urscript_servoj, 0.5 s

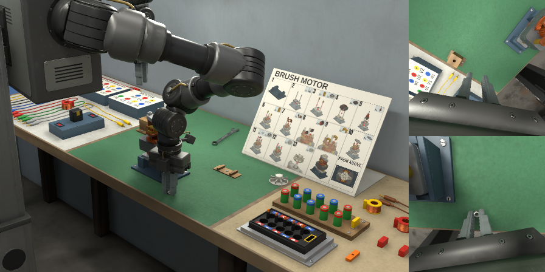R joints 71 23 -123 118 -61 -33 -23, 319 -183 894, 0 0 -100, 41 -91 0, 12. L joints 109 21 -126 117 -57 4 -60, 460 179 1103, 0 0 -100, -87 -50 0, 22. Torso joints 925. Base. Camera -483 -1360 1678, 57 72 -40, 79 -61 1
servoj([1.2398, 0.4030, -2.1408, 2.0580, -1.0587, -0.5828, -0.4083]) # right
rq_move(227) # right
servoj([1.9055, 0.3727, -2.1942, 2.0348, -0.9942, 0.0728, -1.0397]) # left
rq_move(203) # left
set_torso([0.925])
set_base([0.000, 0.000, 0.0000])

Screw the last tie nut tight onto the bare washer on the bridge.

servoj([1.3636, 0.3710, -2.1345, 2.1772, -1.1258, -0.5110, -0.3907]) # right
rq_move(234) # right
servoj([1.9029, 0.3736, -2.1956, 2.0339, -0.9929, 0.0702, -1.0415]) # left
set_torso([0.927])
set_base([0.000, 0.000, 0.0001])
